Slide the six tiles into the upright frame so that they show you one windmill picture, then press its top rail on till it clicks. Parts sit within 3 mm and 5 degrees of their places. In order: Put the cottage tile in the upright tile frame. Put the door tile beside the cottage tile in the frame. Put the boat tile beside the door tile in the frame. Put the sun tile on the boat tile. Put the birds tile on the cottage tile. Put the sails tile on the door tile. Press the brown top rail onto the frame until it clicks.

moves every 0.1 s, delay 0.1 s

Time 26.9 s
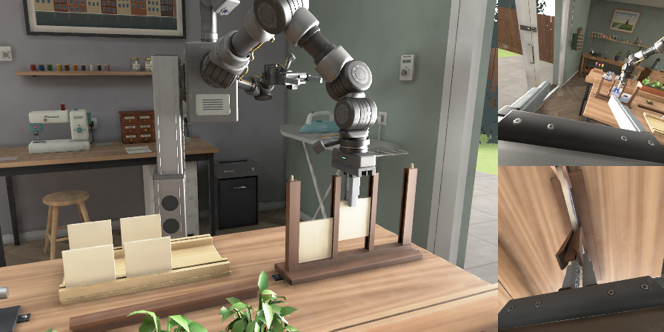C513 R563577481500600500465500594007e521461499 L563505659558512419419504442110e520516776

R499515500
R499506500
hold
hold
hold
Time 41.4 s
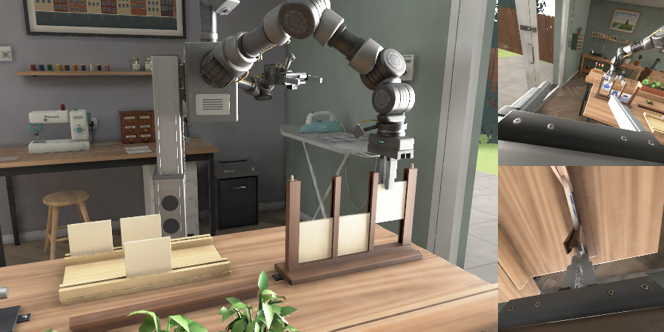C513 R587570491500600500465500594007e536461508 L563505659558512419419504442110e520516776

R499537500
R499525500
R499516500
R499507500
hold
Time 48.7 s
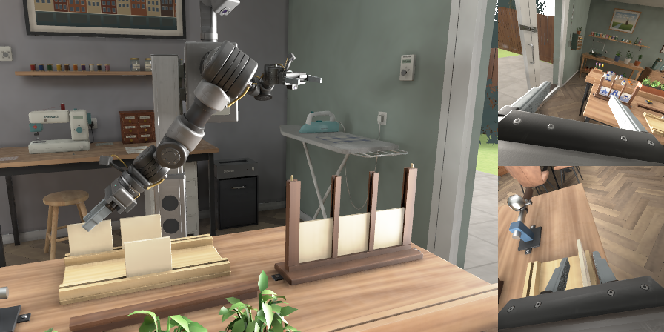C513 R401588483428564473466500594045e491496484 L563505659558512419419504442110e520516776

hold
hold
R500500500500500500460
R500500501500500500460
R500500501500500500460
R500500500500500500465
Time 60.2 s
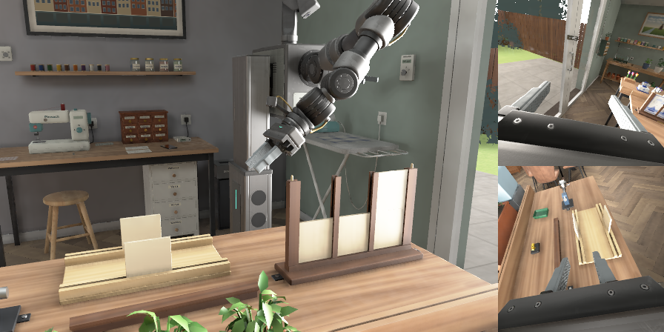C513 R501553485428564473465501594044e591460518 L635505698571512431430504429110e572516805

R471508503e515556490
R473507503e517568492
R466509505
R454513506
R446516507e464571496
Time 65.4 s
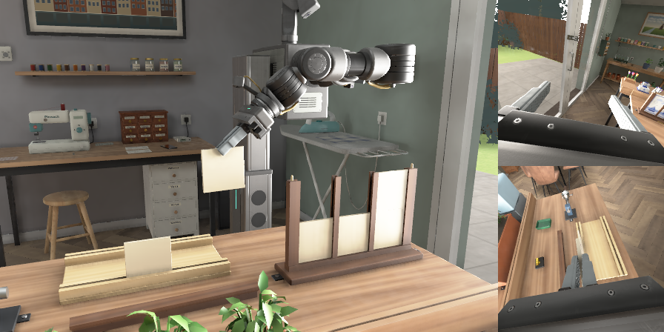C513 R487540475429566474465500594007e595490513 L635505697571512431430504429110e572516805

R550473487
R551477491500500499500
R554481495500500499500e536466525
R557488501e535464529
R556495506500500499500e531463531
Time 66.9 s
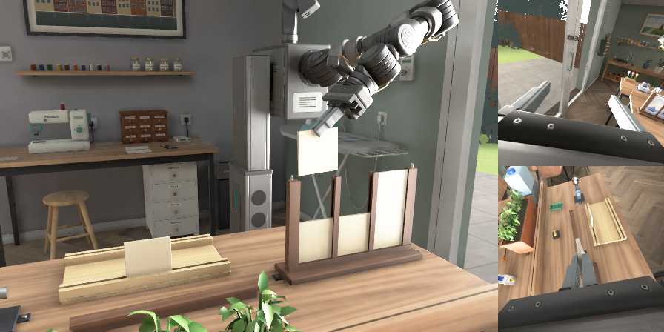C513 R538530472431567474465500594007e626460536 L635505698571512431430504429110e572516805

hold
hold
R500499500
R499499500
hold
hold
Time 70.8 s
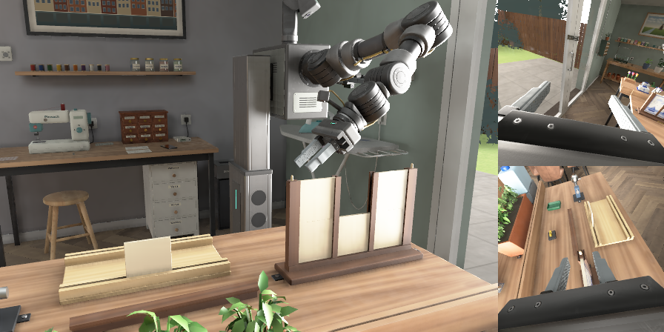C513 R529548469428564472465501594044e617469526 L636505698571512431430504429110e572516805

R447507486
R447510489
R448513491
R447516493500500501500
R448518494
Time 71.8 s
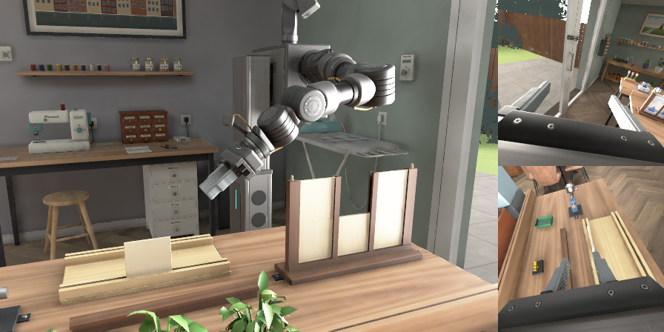C513 R475562460427562473466500594044e579506510 L635505698571512431430504429110e572516805

R448520494
R451520494
R453522495
R464521496
R479519497
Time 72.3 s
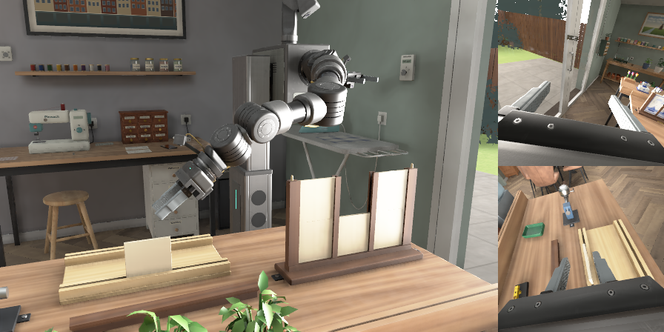C513 R449572457427562473466500594044e548517514 L635505698571512431430504429110e572516805

R493514498
hold
R501502499500500501500
hold
hold
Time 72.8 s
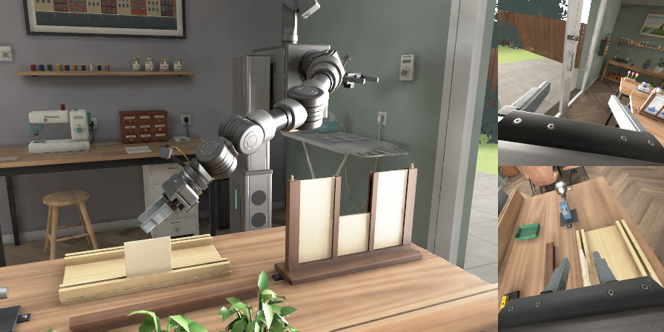C513 R444578456426562473465500594044e538520518 L635505698571512431430504429110e572516805

R499508500
R500517499
R500522500
R500520500
R500515500
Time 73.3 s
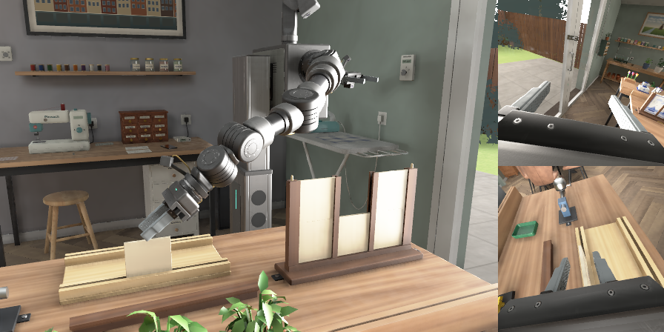C513 R443584456426562473466500594044e535522520 L635505698571512431430504429110e572516805

R500511500
hold
hold
hold
hold
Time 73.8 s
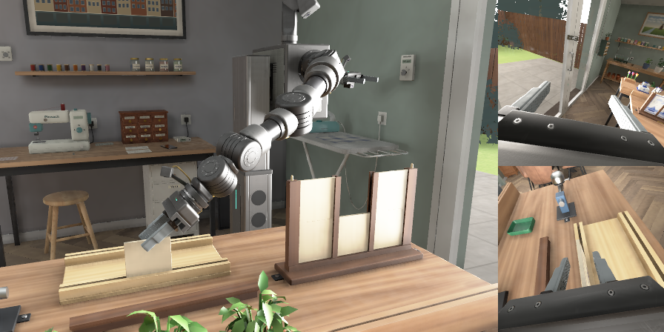C513 R443588456426562473466500594044e532524522 L635505698571512431430504429110e572516805

R500500500500500500460
R500500500500500500460
R500500500500500500460
R500500500500500500460
hold
hold
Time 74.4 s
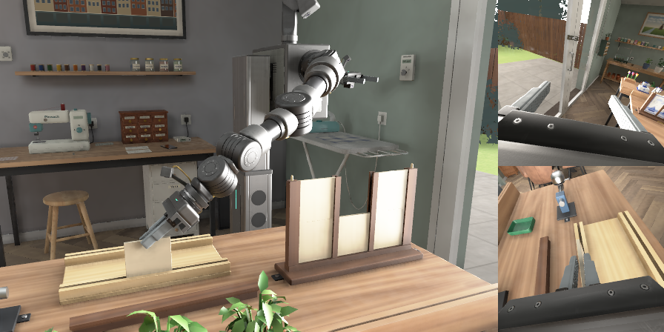C513 R443588456426562473466500594007e532524522 L635505698571512431430504429110e572516805

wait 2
R500492500
R500479500
R504462500
R510450502500500500500e536480482
R520446503
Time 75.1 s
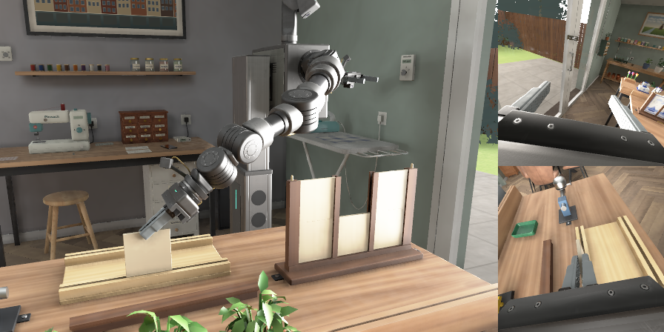C513 R444581456426562473465500594007e538521518 L635505697571512431430504429110e572516805

R529449505
R538455506
R544461507
R548464507
R549465507501500499500
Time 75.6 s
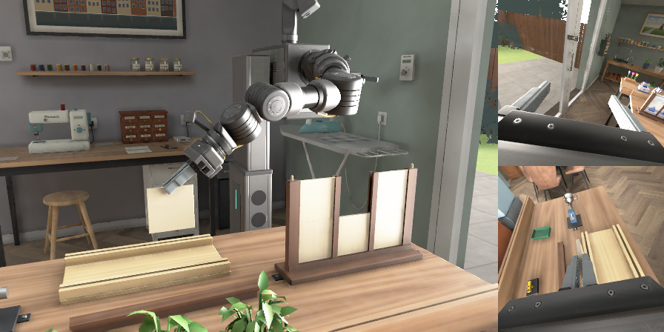C513 R459557458427562472465500594007e563509510 L635505698571512431430504429110e572516805

R549466507
R549466508
R549467508501501499500
R549466507
R550468508501500499500
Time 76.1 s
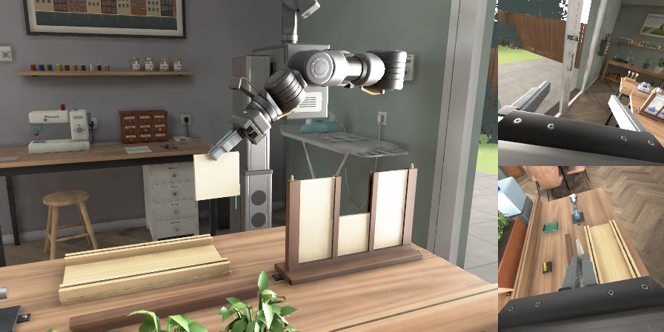C513 R484540462428563473465500594007e589494511 L635505698571512431430504429110e572516805

R552472509e546462519
R554477511500500499500e546458524
R556483513e544455529
R557489515501500499500e540457532
R558495516501500499500e536461534
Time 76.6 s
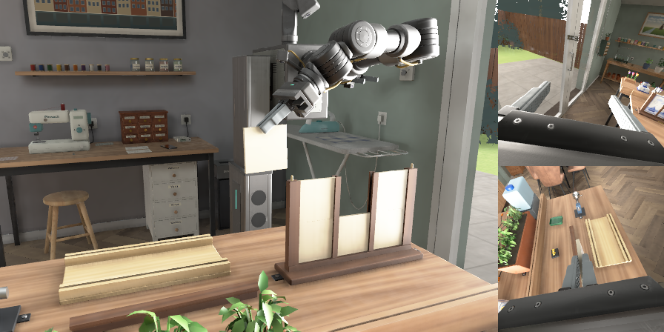C513 R511527467429564473465501594007e612475522 L635505698571512431430504429110e572516805

R558499516e532464536
R557500516e529469536
R557500516501500499500e525472536
R556499517e522476535
R554502516e522484533
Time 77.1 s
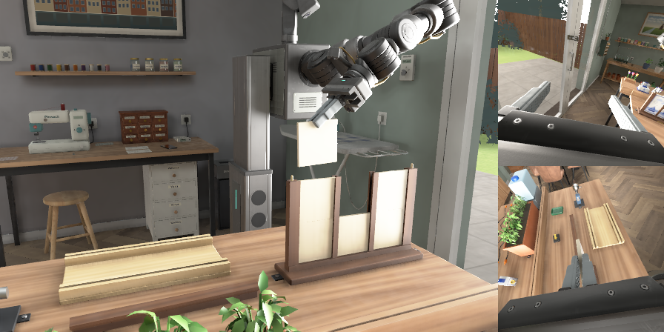C513 R541526475429565473464500593007e629457540 L635505698571512431430504429110e572516805

R550504514e517488528
R539508511e509490519
R522510506
R507509502
R500506500
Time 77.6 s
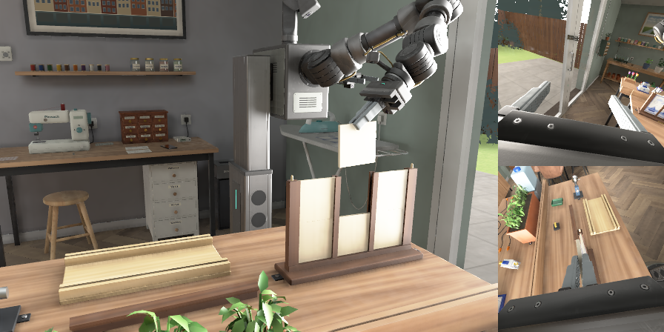C513 R563528482430566473464500593007e636451552 L636505698571512431430504429110e572516805

hold
R500500500
hold
hold
hold
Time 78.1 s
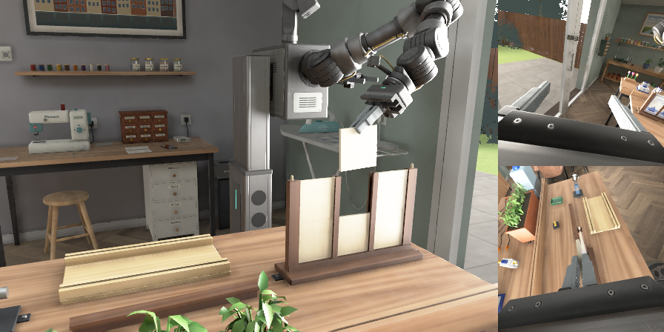C513 R563530481430566473464500593007e636452552 L635505698571512431430504429110e572516805

R498503500
R497505499500501500500
R495508499
R495510499
R497512499499500500500
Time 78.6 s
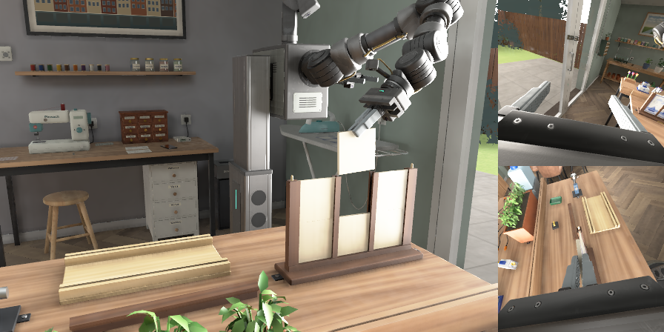C513 R562532481430566474465500594007e636453550 L635505698571512431430504429110e572516805

R500514500499500501500e498505494
R502521501498500504500e496507491
R503529502498500505500e493509486
R503535501e489511481
R501537500e488514479
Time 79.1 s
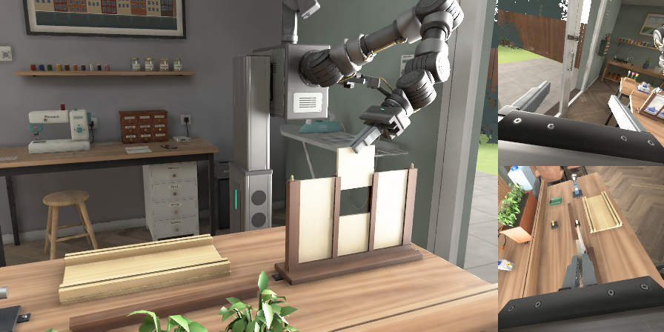C513 R562543481426562472465500594007e634457546 L635505698571512431430504429110e572516805

R500534500
R500527500
R500519501
R500512500e495506493
hold
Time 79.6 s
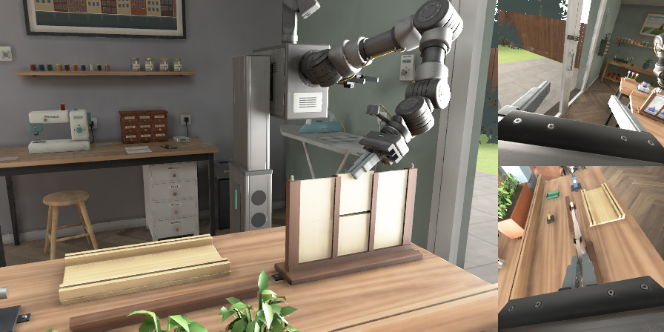C513 R563558481426562472465500594007e630464538 L635505698571512431430504429110e572516805

hold
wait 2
R500500500500500500540
R500500500500500500540
R500500500500500500540
R499500500500500500540
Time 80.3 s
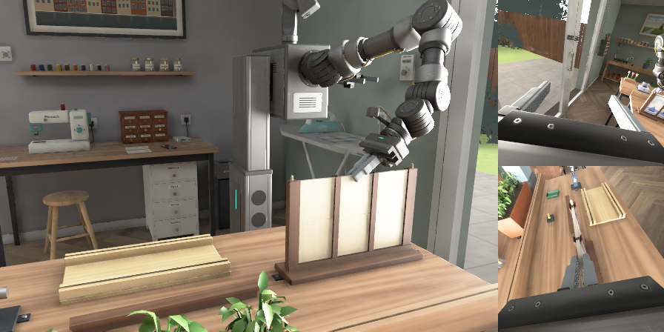C513 R563558481426562472465500594016e629465537 L635505698571512431430504429110e572516805

R499500501500500500530
R500500501
hold
hold
R500492500
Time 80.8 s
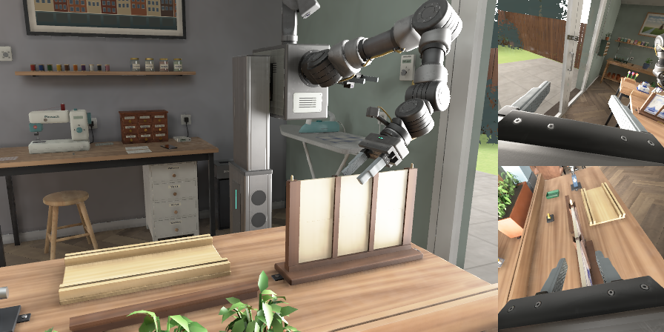C513 R563558481426562472465500594054e629465537 L635505698571512431430504429110e572516805

R500479500
R507471503500497500500
R520472509500493500500
R523480511500492500500
R514491507
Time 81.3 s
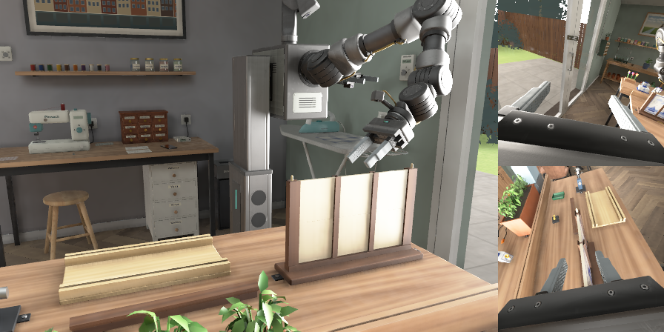C513 R568548483429562468459500591054e631457543 L635505698571512431430504429110e572516805

hold
hold
hold
hold
hold
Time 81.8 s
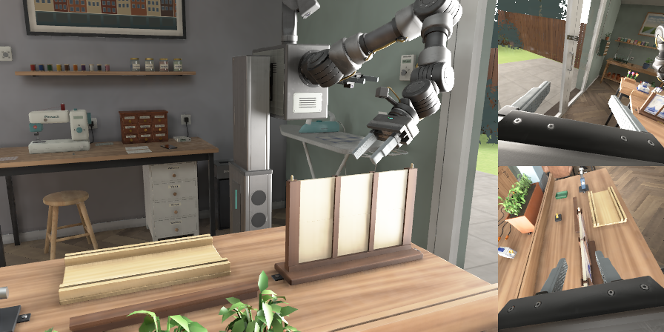C513 R569547484429562467458500591054e633454546 L635505697571512431430504429110e572516805

R501499502
R501499501
hold
hold
hold
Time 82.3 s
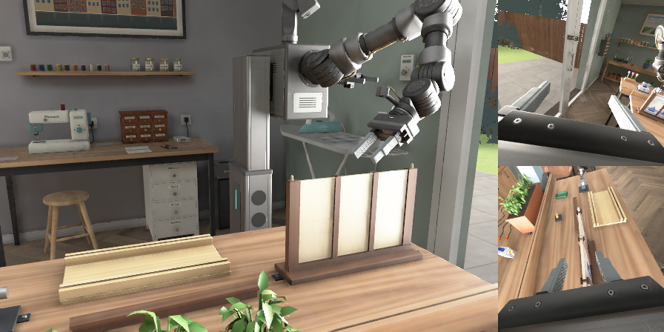C513 R570547484429562466458500591054e633454546 L635505697571512431430504429110e572516805

hold
R510497504500492500500
R520495507500484500500
R526494509500480500500e504483518
R525495509500480500500e500483514
R522496507500480500500e495482508
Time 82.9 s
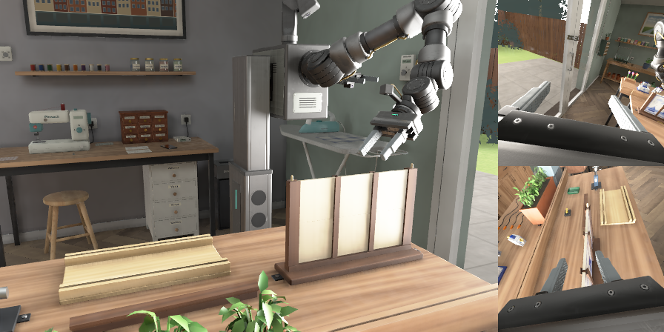C513 R576545487436562454442500582054e635450552 L635505698571512431430504429110e572516805

R520496506500480500500e495485507
R521497505500480500500e495486506
R521497506500480500500e491487502
R520497507500481500500e487487497
R519497507500480500500e484487493
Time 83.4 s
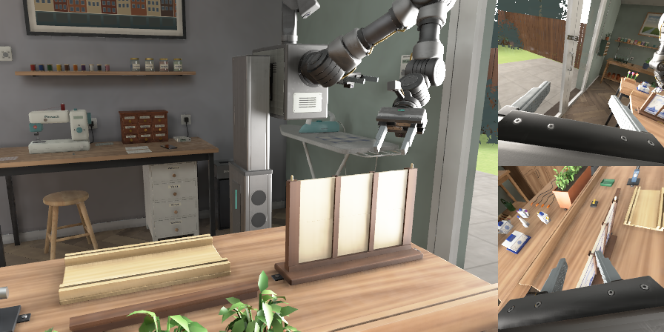C513 R587544490454562437419500559054e632442555 L635505697571512431430504429110e572516805

R519497505500480500500e487490495
R519498505500480500500e492492498
R519497506500480500500e494493500
R519497507500480500500
R518497507500481499500
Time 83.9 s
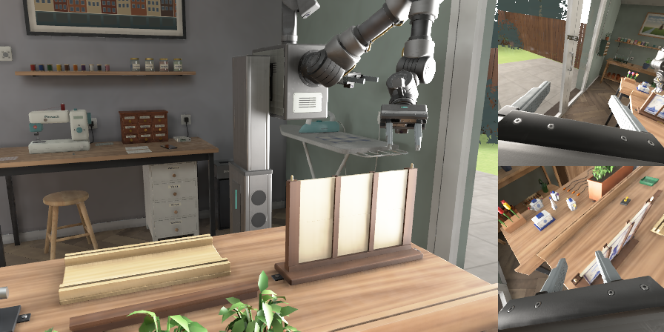C513 R598542493481562424403500524054e626437553 L635505697571512431430504429110e572516805

R518497507500480499500
R518497507500480500500
R518498507500480500500
R518498507500480500500
R518498508500480500500
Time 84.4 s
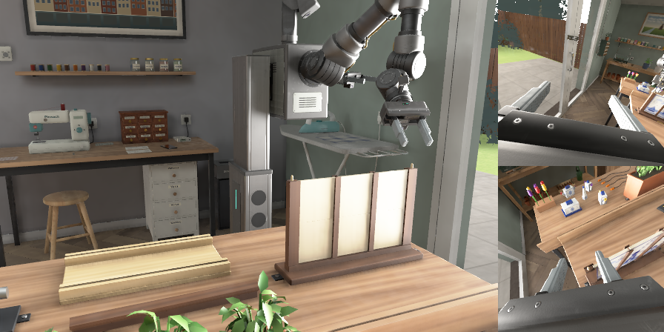C513 R607540497509562422401500489054e615432548 L635505698571512431430504429110e572516805

R517498508500480500500
R517498508500480500500e418500468
R517497509500480499500e415507473
R518496509500480499500e416515477
R518497510500479500500e416525479
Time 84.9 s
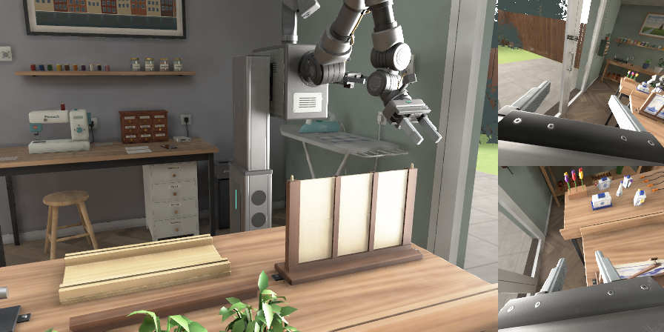C513 R616539501535562430411500455054e579431533 L635505698571512431430504429110e572516805

R518497510500479500500e421533482
R517497510500479500500e433535488
R518497510500479500500
R518497510499479500500
R518497511500480500500
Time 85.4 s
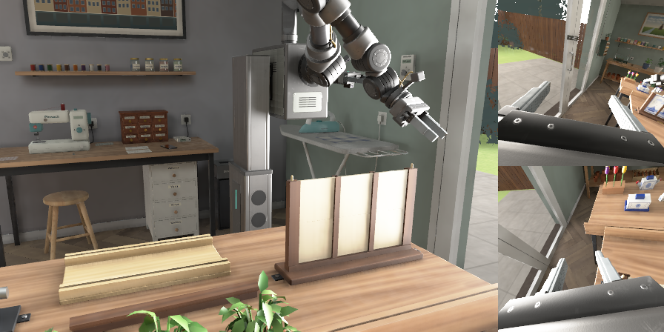C513 R625538506558562447432501427054e544445525 L635505698571512431430504429110e572516805

R517497511500480500500
R517496511500480500500
R517496512500480500500
R517497512500480500500
R517497512500479500500
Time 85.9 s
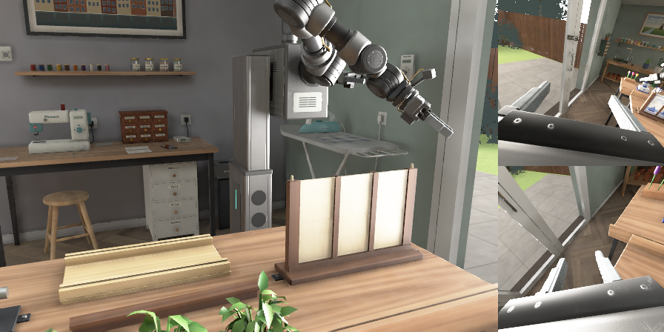C513 R634536511573562470462500408054e534454524 L635505698571512431430504429110e572516805

R517497512500479500500
R517497512500480499500
R517497513500480499500
R517497513500480500500
R518497513500480501500
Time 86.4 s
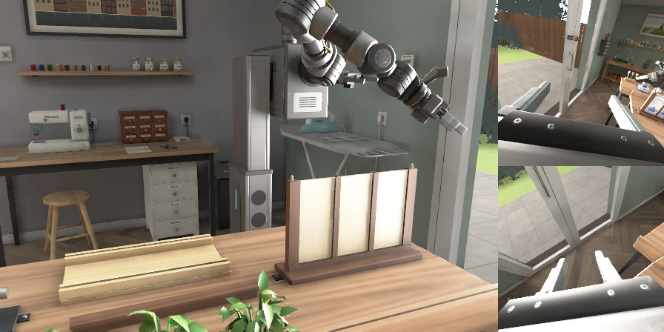C513 R643535517579561497497500400054e535457522 L635505698571512431430504429110e572516805

R519496513500480500500
R519496514500480500500
R520496515500480500500
R521497516500481500500
R525497517500482500500
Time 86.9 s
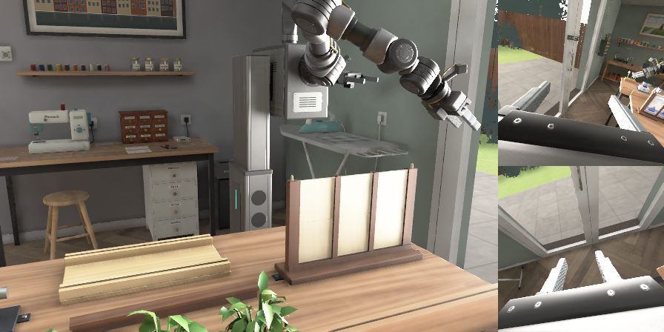C513 R652533524574562525532500405054e546458518 L635505698571512431430504429110e572516805

R527499517500484500500
R522505513500490500500
R514510508500496500500
R506508503
hold
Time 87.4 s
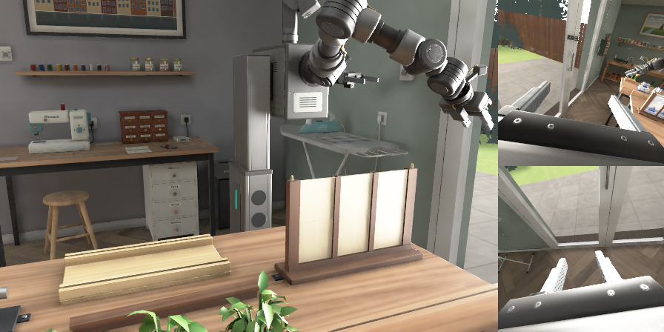C513 R664534531567562541552500415054e559461515 L636505698571512431430504429110e572516805

hold
hold
hold
hold
hold
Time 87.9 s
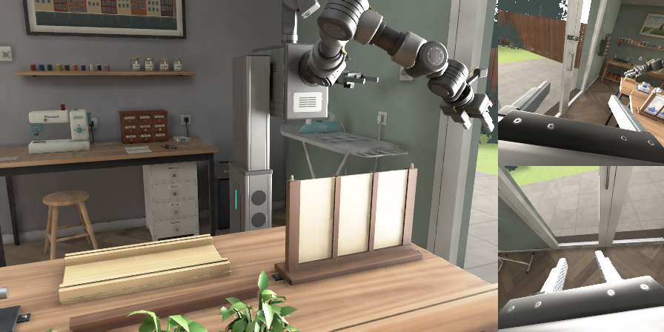C513 R664535532567562541552500415054e560462514 L635505698571512431430504429110e572516805

R499500499
hold
hold
hold
B500500504
B500500517
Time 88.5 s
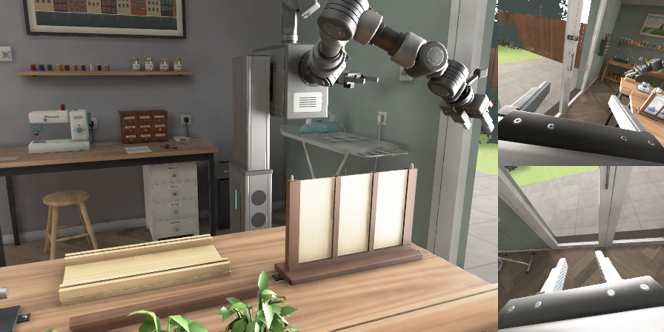C513 R664535531567562541552500415054e560462514 L635505698571512431430504429110e572516805

R500500500 B500500535
R501500502 L500500502 B500500552
B500500562
R501499503 L499500503 B500500568
B500500567
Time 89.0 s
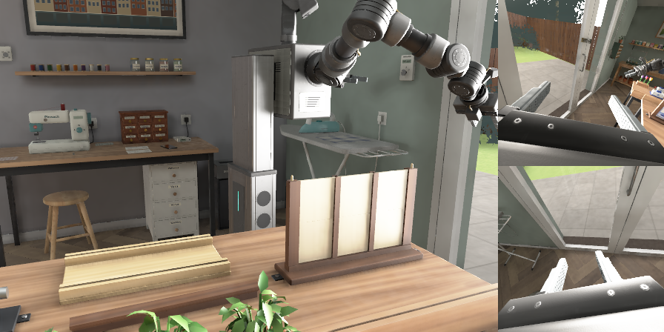C513 R683536555560562551565500424054e580462520 L628505714581512443442504418110e552516810

B500500561
R499500499 B500500550
B500500534
R499500498 L501500499 B500500516
R499500497 L501500498 B498500502
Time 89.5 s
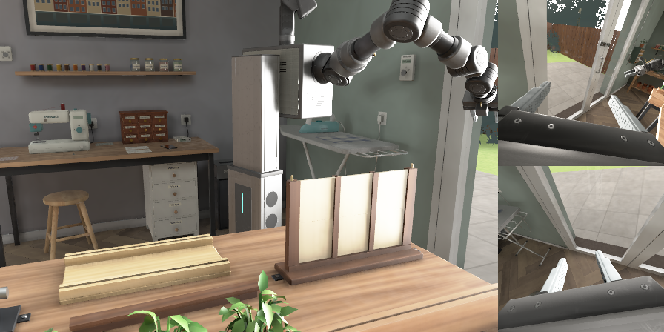C513 R699535584549562561578500437054e607462532 L616505731590512459458504409110e521516811

B493500496
B486500493
B479500491
B472500488
B467500486
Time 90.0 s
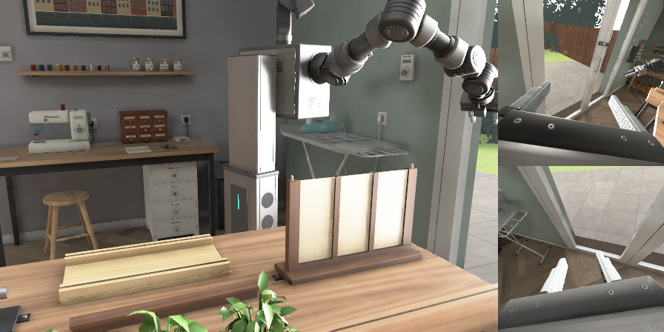C513 R693536577550562560577500436054e601462529 L613505726590512457457504410110e519516808

B462501483
B456501481
B450501481
B446501481
R497499499 L498499499 B442501478
